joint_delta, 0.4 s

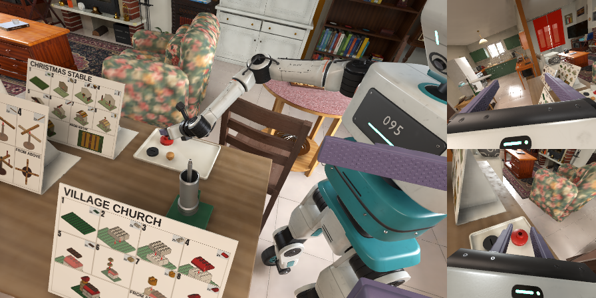R joints 73 46 -107 76 -151 76 118, 593 -505 82, 39 -70 -59, -88 -48 0, 48. L joints 51 61 0 130 -108 65 14, 494 238 609, 88 -47 -7, -47 -86 -19, 128. Torso joints 400. Base. Camera 610 307 727, -24 -70 -67, -97 21 13

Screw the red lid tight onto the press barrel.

R472478499444492462507500 L499500501500500500500500 B500500500
